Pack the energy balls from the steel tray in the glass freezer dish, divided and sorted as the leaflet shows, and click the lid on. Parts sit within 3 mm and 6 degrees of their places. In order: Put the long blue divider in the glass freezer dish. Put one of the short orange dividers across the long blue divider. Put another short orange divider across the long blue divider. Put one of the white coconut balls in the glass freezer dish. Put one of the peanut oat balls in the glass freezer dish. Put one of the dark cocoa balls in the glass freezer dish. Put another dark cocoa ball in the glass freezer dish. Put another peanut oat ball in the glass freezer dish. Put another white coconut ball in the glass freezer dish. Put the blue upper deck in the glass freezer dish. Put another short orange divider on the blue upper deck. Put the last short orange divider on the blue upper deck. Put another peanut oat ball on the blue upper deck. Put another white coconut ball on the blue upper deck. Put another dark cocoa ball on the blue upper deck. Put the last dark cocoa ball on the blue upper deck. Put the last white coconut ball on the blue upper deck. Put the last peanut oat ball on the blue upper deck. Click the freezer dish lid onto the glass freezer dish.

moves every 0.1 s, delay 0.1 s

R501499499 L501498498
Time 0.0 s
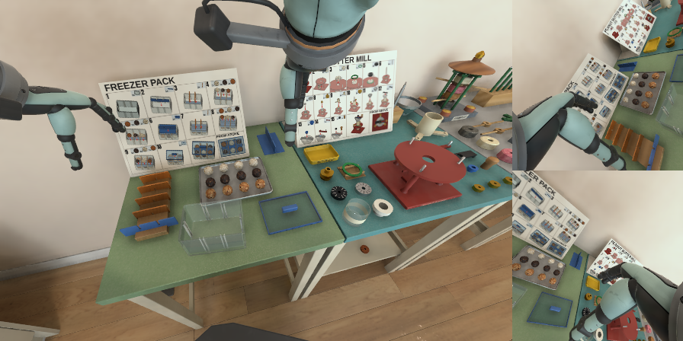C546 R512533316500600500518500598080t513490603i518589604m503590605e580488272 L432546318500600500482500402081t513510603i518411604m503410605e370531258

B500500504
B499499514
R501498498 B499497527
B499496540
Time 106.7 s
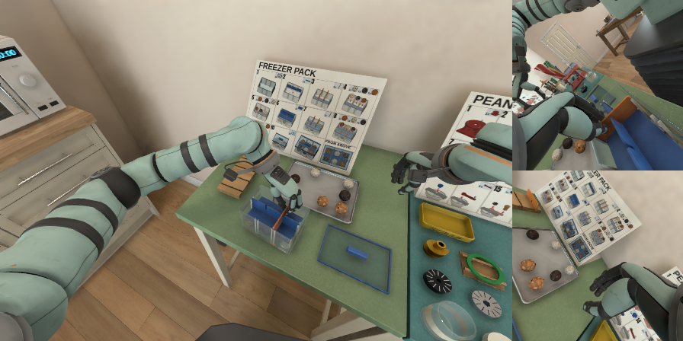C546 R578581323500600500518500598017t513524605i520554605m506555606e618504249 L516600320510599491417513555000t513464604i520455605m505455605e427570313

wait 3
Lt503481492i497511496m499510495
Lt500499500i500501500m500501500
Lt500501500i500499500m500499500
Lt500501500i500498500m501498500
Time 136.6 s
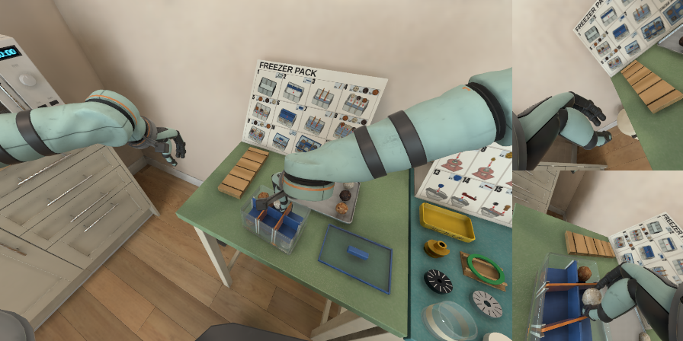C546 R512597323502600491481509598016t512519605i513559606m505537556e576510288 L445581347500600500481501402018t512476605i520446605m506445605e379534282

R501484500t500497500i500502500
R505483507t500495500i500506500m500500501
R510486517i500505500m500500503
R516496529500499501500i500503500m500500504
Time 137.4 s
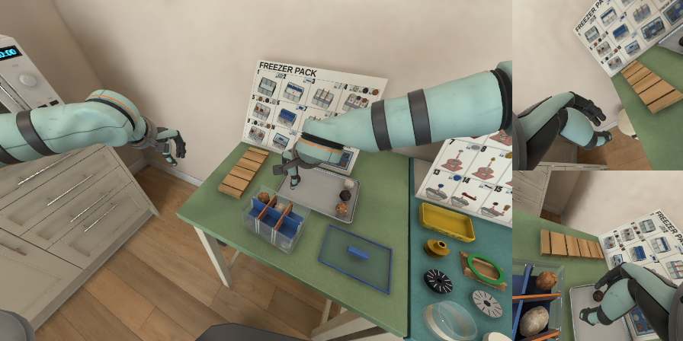C546 R520594341501600491480509597025t512513605i513565606m505536561e581512288 L445581347500600500481501402018t512476605i520446605m506445605e379534282

R519524535
R513522523
R507518511
R503510504
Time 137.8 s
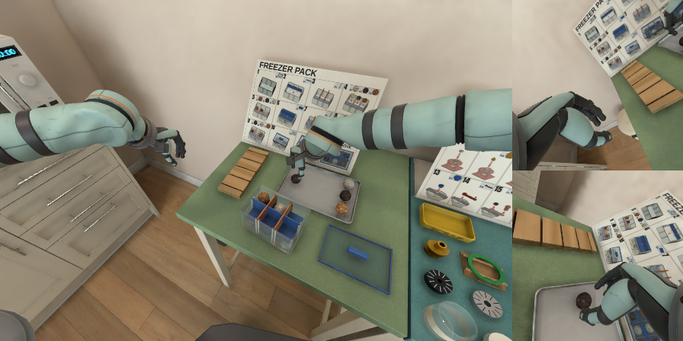C546 R528604356501600491479510597025t512513605i513565606m505537562e581524292 L445581347500600500481501402018t512476605i520446605m506445605e379534282

hold
hold
hold
R501509499t500504500i500496500
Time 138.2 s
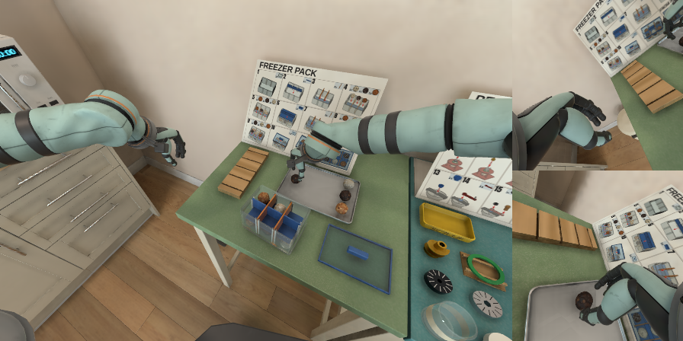C546 R528607357501600491479509597025t512513605i513565606m505537562e580526293 L445581347500600501481501402018t512476605i520446605m506445605e379534282

R501518499t500506500i500494500
R500515498
R500506499t500506500i500493500
Rt500505500i500493500
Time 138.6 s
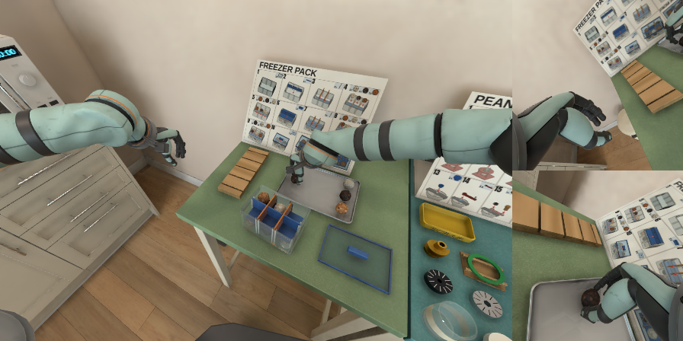C546 R528612357501600491479509597020t512516605i513562606m505537562e580530294 L445581347500600500481501402018t512476605i520446605m506445605e379534282

R501499498t500501500i500497500
Rt501505499i501495499
Rt501506498i501494498m500500497
Rt501509498i501492498
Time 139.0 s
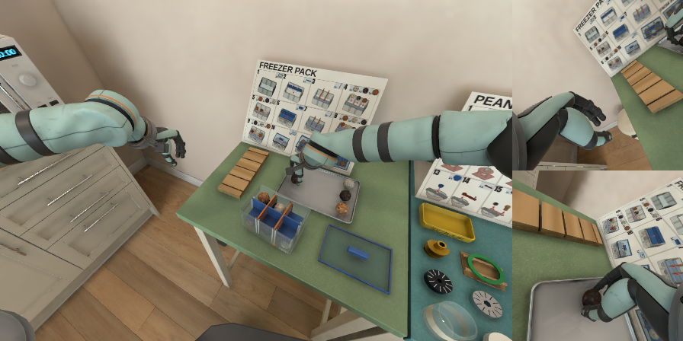C546 R528613357501600491479509597016t512518605i513558606m505537562e580530294 L445581347500600501481501402018t512476605i520446605m506445605e379534282

R501498499
R501495499m500500497
R501489498
R500481496
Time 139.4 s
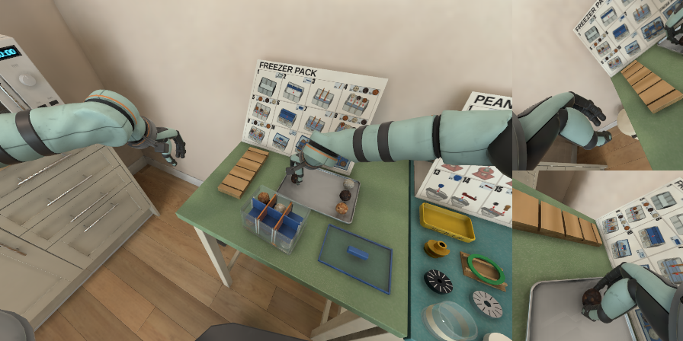C546 R528613357501600491479509597015t512519605i513558606m506537559e580530294 L445581347500600500481501402018t512476605i520446605m506445605e379534282

R499473492
R498466483
R496463473
R495467464
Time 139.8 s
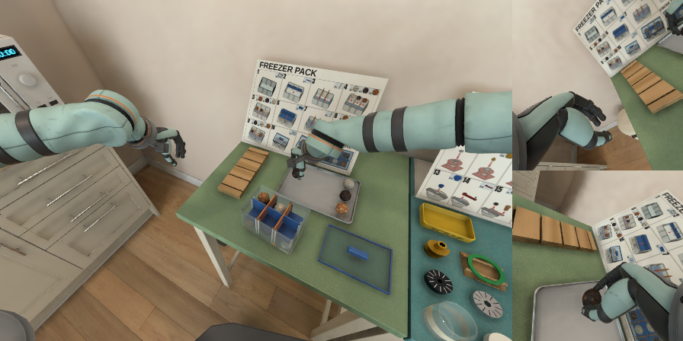C546 R528602354501600492479508597015t512519605i513558606m506537557e582521291 L445581347501600500481501402018t512476605i520446605m506445605e379534281

R494473458499501499500
R493479454m500500499
R493485453
R493491453
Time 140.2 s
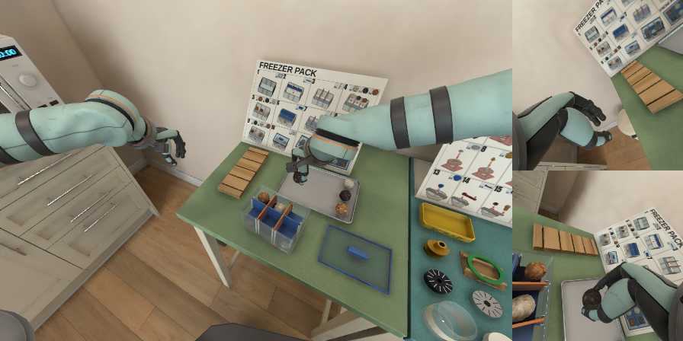C546 R525591340502600492480508598015t512519605i513558606m506537557e586509285 L445581347501600500481501402018t512476605i520446605m506445605e379534282

R494496456
R495501467e498493497
R497504479e497497500
R499504489
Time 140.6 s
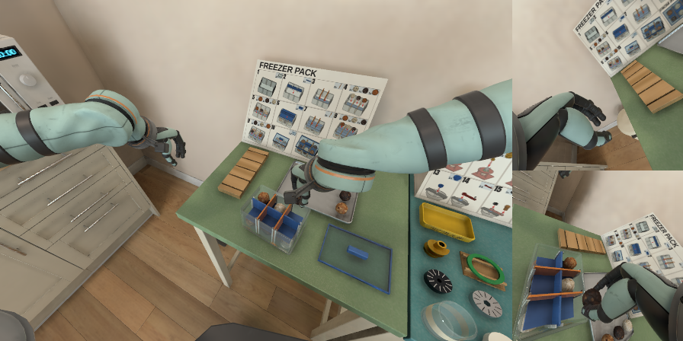C546 R522588321502600492480508598015t512519605i513558606m506537556e587504281 L445581347501600500481501402018t512476605i520446605m506445605e379534282

hold
hold
hold
R500507498
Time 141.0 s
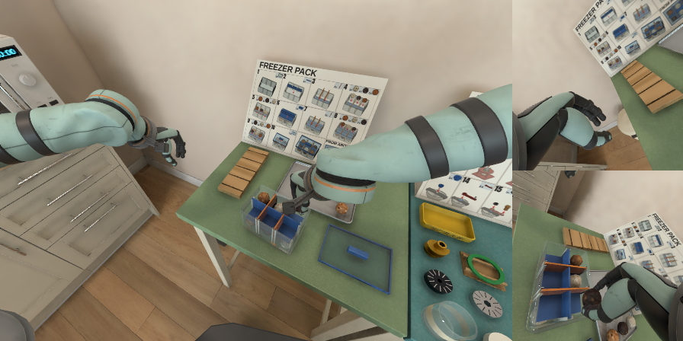C546 R522590317502600491480509598015t512519605i513558606m506537556e586504281 L445581347500600500481501402018t512476605i520446605m506445605e379534282

R500516499
R500516499
R500512499
R501506499
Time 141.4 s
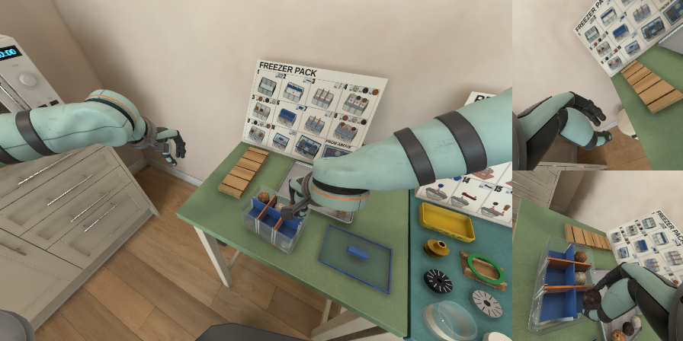C546 R521595317502600491480509597015t512519605i513558606m506537556e585507284 L445581347500600500481501402018t512476605i520446605m506445605e379534282

R501501498
hold
hold
R501498499t500506499i500494499
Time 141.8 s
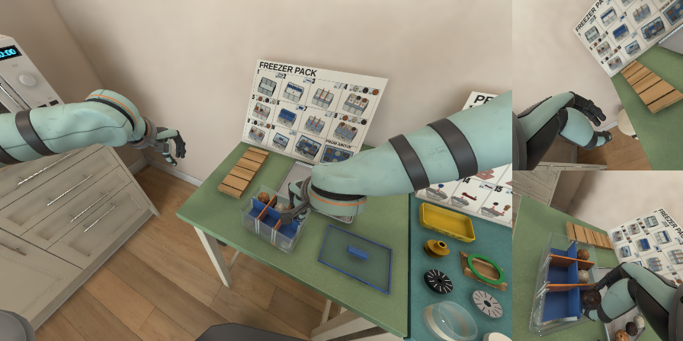C546 R521597317502600491480509597015t512519605i513558606m506537556e585508285 L445581347500600500481501402018t512476605i520446605m506445605e379534282

Rt500502500i500498500
R501496499t500499500i500501500
R501494499t500499500
R501489499t500498500i500502500
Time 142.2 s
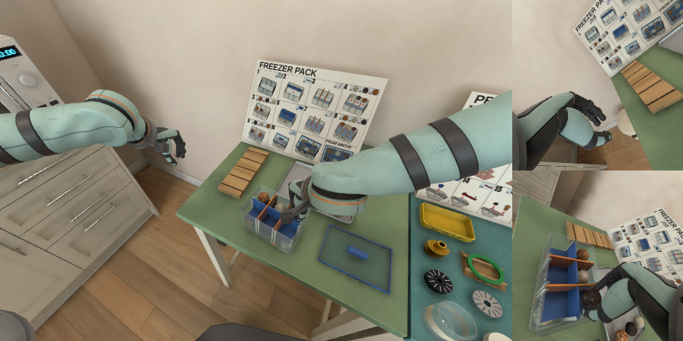C546 R521597317502600491480509597016t512518605i512558606m506537556e585508284 L445581347500600500481501402018t512476605i520446605m506445605e379534282

R502484499t500498500i500502500
R508483503t500494500i500507500m500500501
R517486508t500496500i500506500m500500503
R530494514m500500505
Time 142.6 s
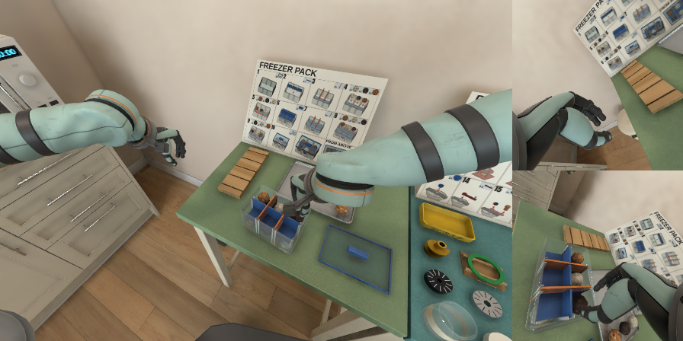C546 R523592318502600491480509598021t512516605i512562606m506537556e587505282 L445581347501600501481501402018t512476605i520446605m506445605e379534282

R539502520
R543509523m500500503
R544512522501500500500m500500502
R543515522i500499500
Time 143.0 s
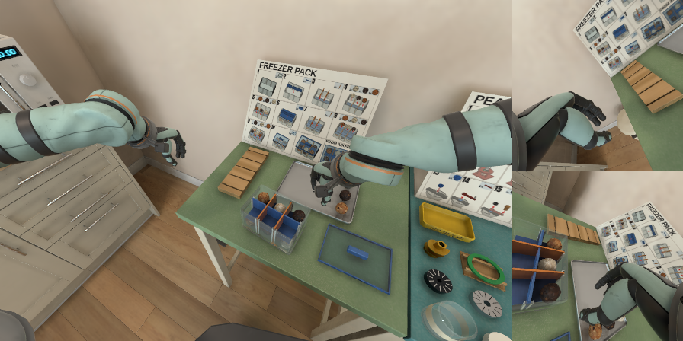C546 R538592327502600491480509597025t512513605i512566606m506536561e598507277 L445581347500600501481501402018t512476605i520446605m506445605e379534282

R542517521
R539519520
R535519518e507514501
R524518512
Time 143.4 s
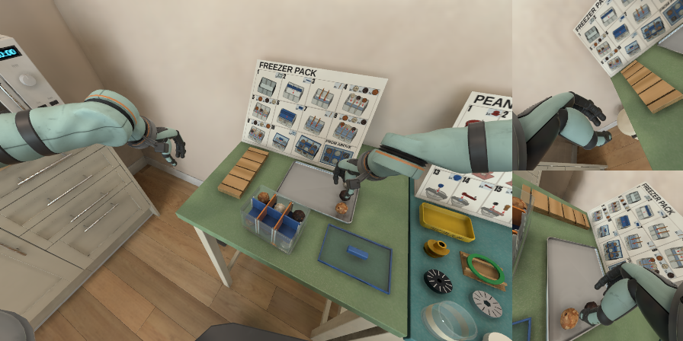C546 R554599335502600491479509597025t512513605i512565606m506536562e606514274 L445581347500600501481501402018t512476605i520446605m506445605e379534282

R512515505
R504509501
hold
R500498499500499500500
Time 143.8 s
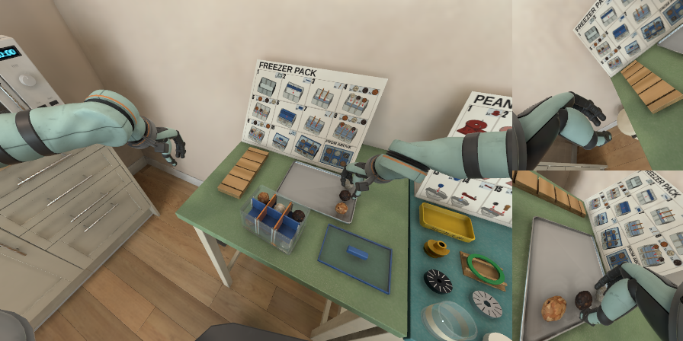C546 R563607340502600491479509597025t512513605i512565606m506536562e606518275 L445581347500600500481501402018t512476605i520446605m506445605e378534282

hold
hold
R500509498t500503500i500495500
R500519498t500506500i500493500
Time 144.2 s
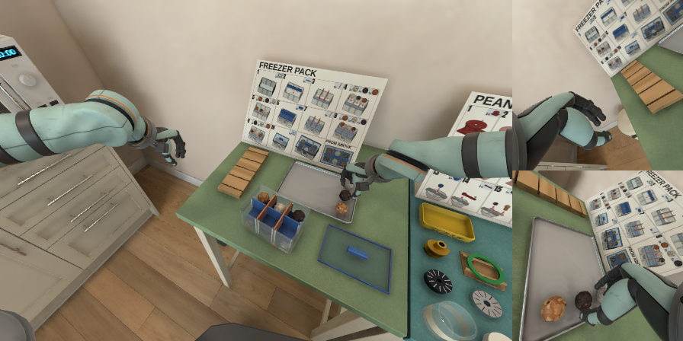C546 R563607340502600491479509597025t512513605i512565606m506536562e607518275 L445581347500600501481501402018t512476605i520446605m506445605e379534282

R500515499
R500505499t500505500i500493500
R500500499t500505500i500493500
Rt501502499i501496499
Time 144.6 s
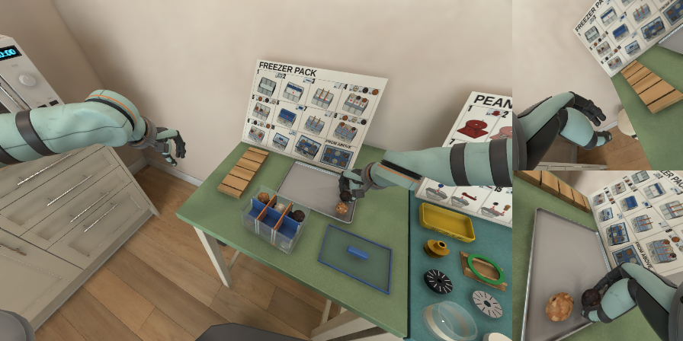C546 R563613340502600491479509597017t512517605i512559606m506536562e606522277 L445581347500600500481501402018t512476605i520446605m506445605e379534282

Rt501506499i501493498m500500498
Rm500500497
R501499499t501509499i501493499
Rm500500497
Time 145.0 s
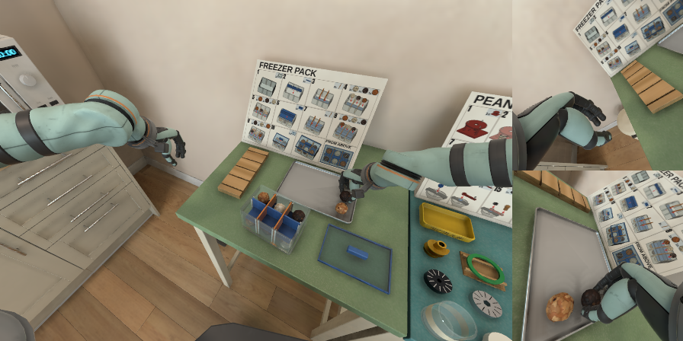C546 R563613340502600491479509597016t513517605i513557605m506537561e606522277 L445581347500600500481501402018t512476605i520446605m506445605e379534282

R500495498t500508499m500500497
R500490498
R497480498
R493470497500501500500
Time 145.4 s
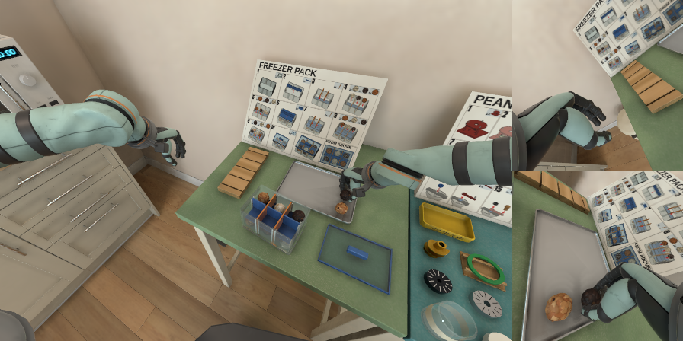C546 R563611340502600491479509597016t513518605i513557606m506537557e607521276 L445581347500600500481501402018t512476605i520446605m506445605e379534282

R482464493
R471462490
R461467487500500500500
R455474486
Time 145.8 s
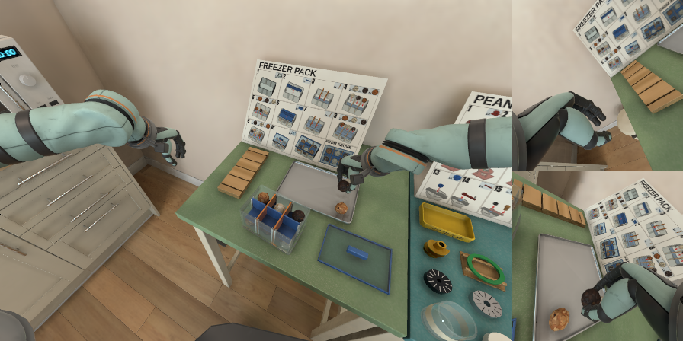C546 R555597338502600492480508598016t512518605i513557606m506537557e604512274 L445581347500600500481501402018t512476605i520446605m506445605e378534282

R453481485
R452486485e470487513
R450489484e465490515
R449492484e464493515
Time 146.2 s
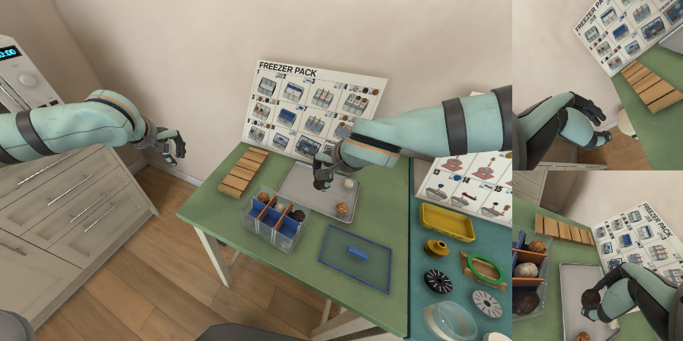C546 R534589332502600492480509598016t512518605i513557606m506537557e593505278 L445581347500600500481500402018t512476605i520446605m506445605e379534282

R449495484e462496515
R450497484500501501500e460499514
R452501484e459500512
R456503486e461505511
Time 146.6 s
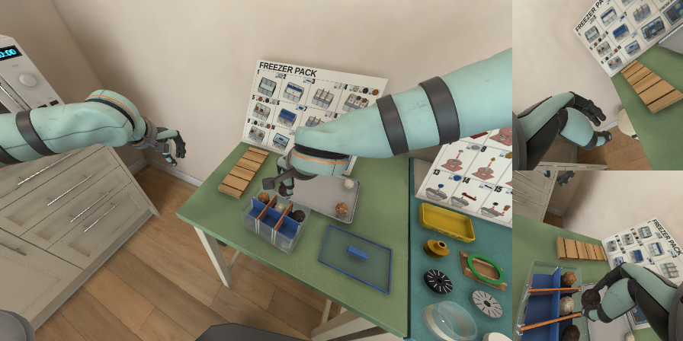C546 R512587325502600491481509598016t512518605i513557606m506537557e576502284 L445581347500600500481501402018t512476605i520446605m506445605e379534282

R467505489e470506508
R479506492e479507506
R490504495
hold
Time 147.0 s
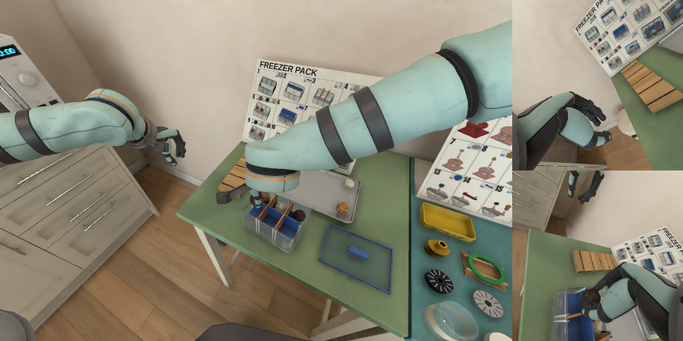C546 R497589320502600491481509598016t512518605i513557606m506537557e563503287 L446581347501600500481501402018t512476605i520446605m506445605e379534282

hold
hold
R501507500
R501515501
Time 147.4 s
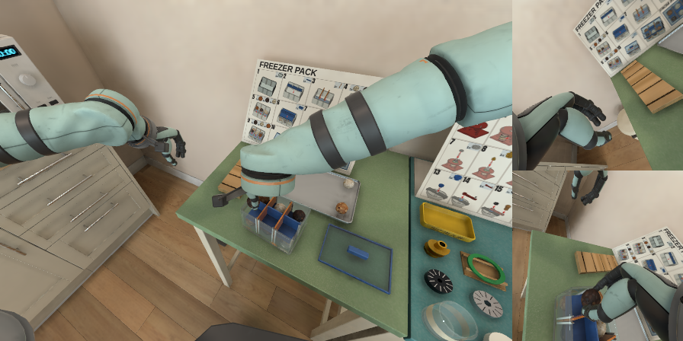C546 R496590320501600491481509598016t512518605i513557606m506537557e562504288 L445581347500600500481501402018t512476605i520446605m506445605e379534282

R501516500
R501512499
R501506499
hold
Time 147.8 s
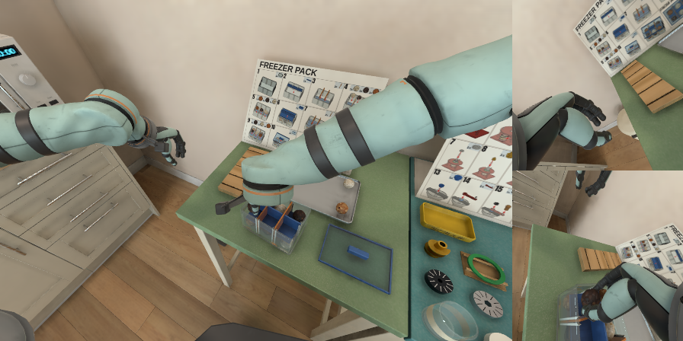C546 R496597321501600491481509598016t512518605i513557606m506537557e561508290 L445581347500600500481501402018t512476605i520446605m506445605e379534282

hold
R500499499
Rt500505499i500495499m500500499
Rt500502500i500498500
R501498499t500499500i500501500m500500501
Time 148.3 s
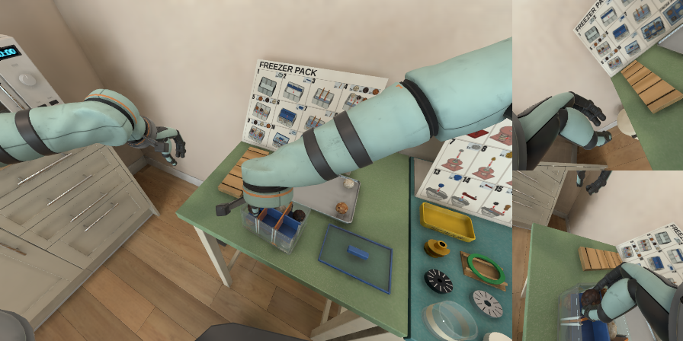C546 R496597321501600491481509598016t512518605i513557606m506537557e560509290 L445581347500600501481501402018t512476605i520446605m506445605e379534282

R501496499t500499500i500502500m500500501
R501494499t500498500i500503500
R501489499t500498500i500503500
R502484499t500495500i500507500m500500501
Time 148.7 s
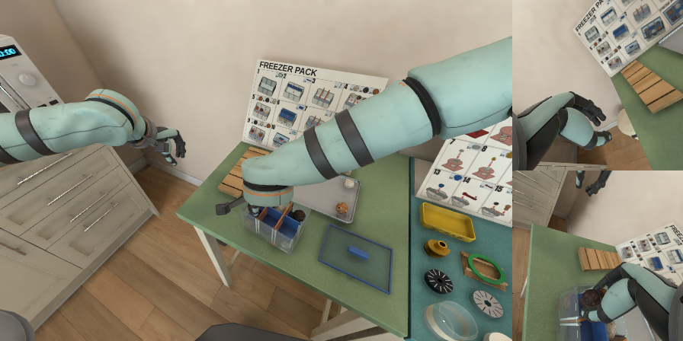C546 R496596321501600492481509598019t512516605i513559606m506537557e561508290 L445581347500600500481501402018t512476605i520446605m506445605e379534282

R508481501i500507499m500500503
R517480505t500498499m500500504
R530484511i500502499
R541491515500499499500m499500503
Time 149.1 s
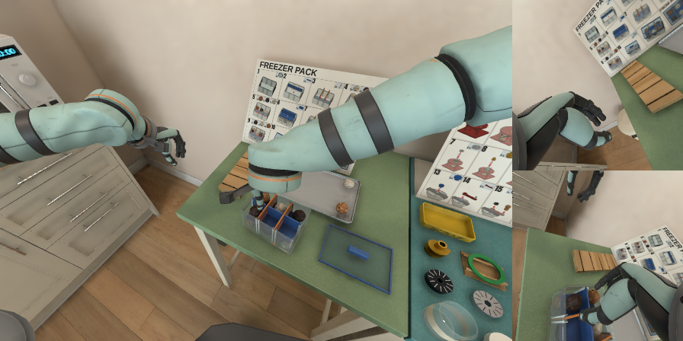C546 R499589322501600492481508598026t512512605i513565605m506536559e566503287 L446581347501600501481501402018t512476605i520446605m506445605e379534282

R545497517t500501500
R547501518500500500500
R547503518
R546505518
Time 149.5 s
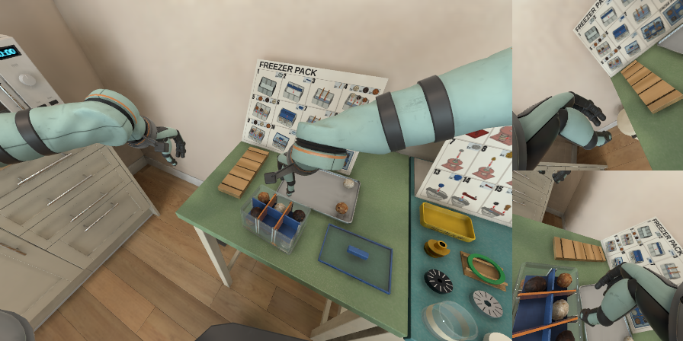C546 R518587330501600492480509598025t512513604i513566605m505536562e581504284 L445581347500600500481501402018t512476605i520446605m506445605e379534282

R546507518
R546509518
R546511517
R545511517
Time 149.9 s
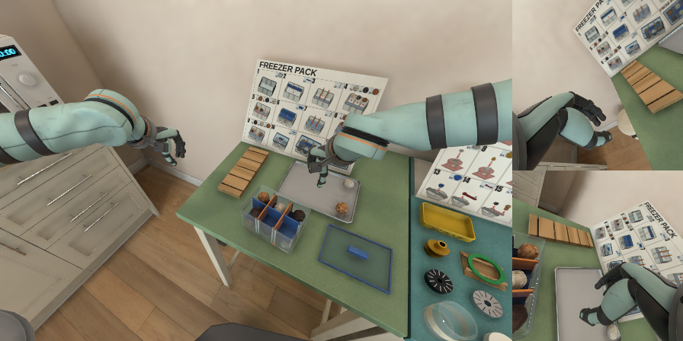C546 R535590338501600491480509598025t512513604i513566605m505536562e594508280 L445581347501600501481501402018t512476605i520446605m506445605e379534282

R545513517
R544515517500499500500
R541518515
R535520513
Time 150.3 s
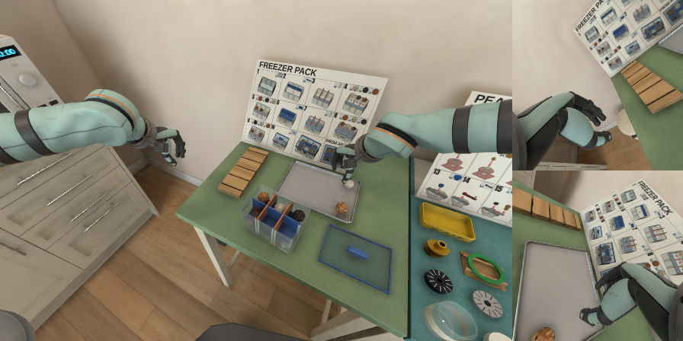C546 R557597347501600491479509597025t512513604i513566605m505536562e602515277 L445581347500600501481501402018t512476605i520446605m506445605e379534282

R523519508
R511515504
R504508501
hold
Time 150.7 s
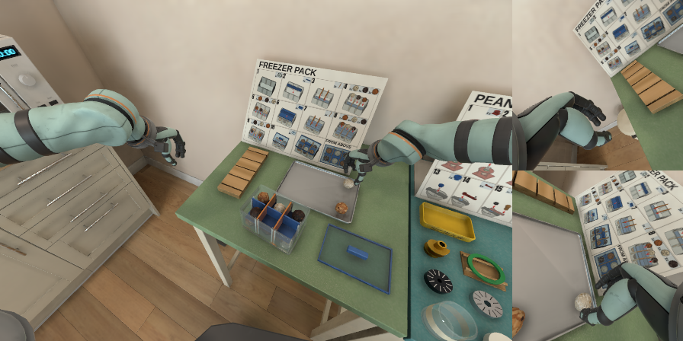C546 R568606351501600491479509597025t512513604i513566605m505536562e605522278 L445581347500600500481501402018t512476605i520446605m506445605e378534282

hold
hold
hold
hold
R500509498t500505500i500495500
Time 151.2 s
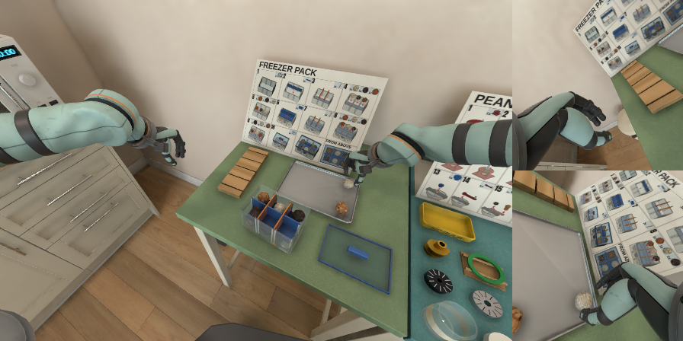C546 R568607352502600491479509597025t512513604i513566605m505536562e605522278 L445581347500600501481501402018t512476605i520446605m506445605e379534282

R500518498501500500500
R501515498
R501506499t500504500i500496500
R500501499t500504500i500496500
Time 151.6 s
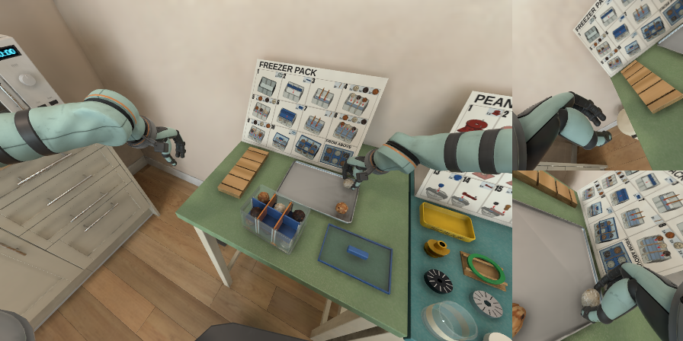C546 R568612351502600492479509597020t512517604i513562605m505536562e605526279 L445581347500600500481501402018t512476605i520446605m506445605e379534282

R500499498t500504500i500496500
Rt500501500i500499500
Rt501504499i501495499m500500498
Rm501500497
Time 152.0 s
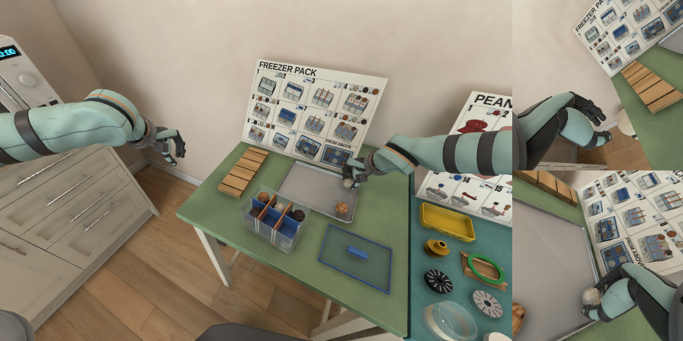C546 R568613351502600492479508597016t512519605i513560605m505536562e605526279 L445581347500600501481501402018t512476605i520446605m506445605e379534282

R500498499t501506499i501494499
R500495499m500500497
R500490498i500495499m500500497
R498481497e498488498
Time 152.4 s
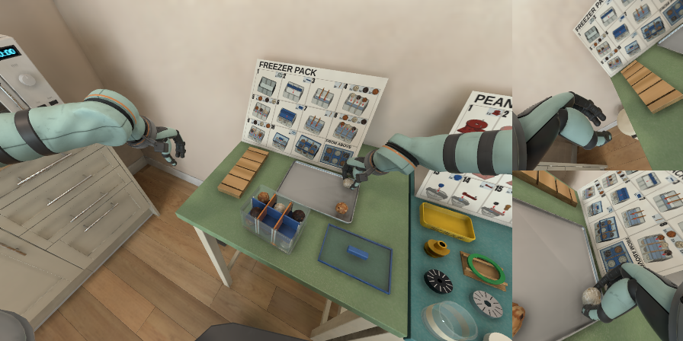C546 R568612351502600492479508597015t513520604i513559605m506536559e605526279 L445581347500600500481501402018t512476605i520446605m506445605e379534282

R494473495
R485467490
R477465485m500501499
R470468481
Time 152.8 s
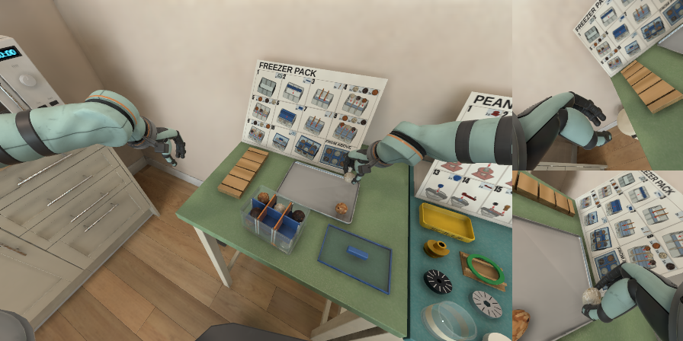C546 R565602350502600492479508597015t513520604i513559605m505536557e605518277 L445581347500600500481501402018t512476605i520446605m506445605e378534282

R465474478
R461480476
R460484475
R459488474499501500500
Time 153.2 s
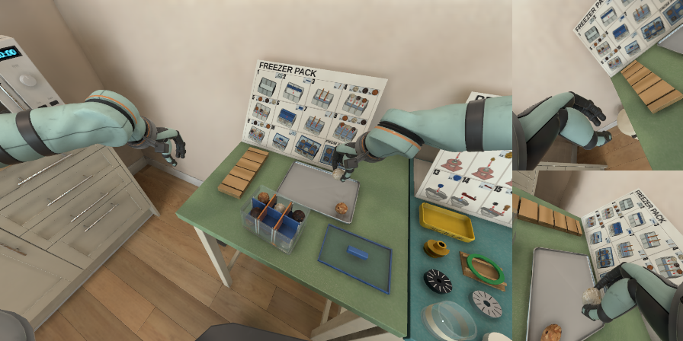C546 R550591341502600493479508597016t513520604i513559605m505537556e601509275 L445581347500600500481501402018t512476605i520446605m506445605e379534282

R458491474
R459493474
R459495474
R458498474
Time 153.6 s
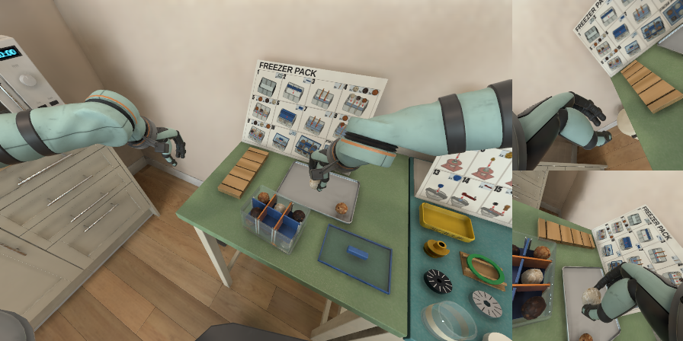C546 R532587330502600492480508598016t513520604i513559605m505537556e592504278 L445581347500600500481501402018t512476605i520446605m506445605e379534282

R459499474e467493511
R461502475500500500500
R464504477
R474506483
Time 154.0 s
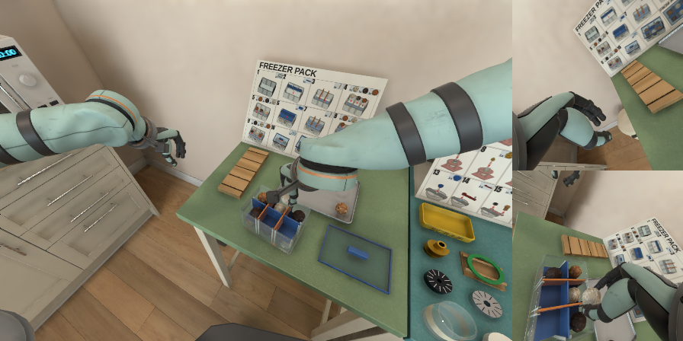C546 R514587319502600492480508598016t513520604i513559605m505537556e578501283 L445581347500600500481501402018t512476605i520446605m506445605e379534282

R484506489
R493503494
R499500497
hold
